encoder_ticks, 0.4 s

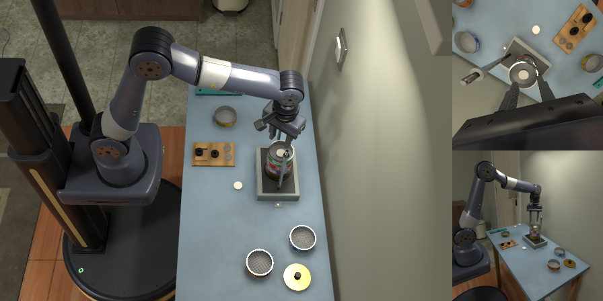R joints 1 30 73 0 76 -54, 542 -5 202, 1 0 -100, -80 60 -1, 40. Torso joints 428. Base. Camera 390 -737 1284, 0 54 -84, 100 1 1
2054,2395,2876,2048,2916,1434,40,428,0,0,2048

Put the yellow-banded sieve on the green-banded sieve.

1967,2283,3005,2047,2902,1521,40,428,0,0,2048
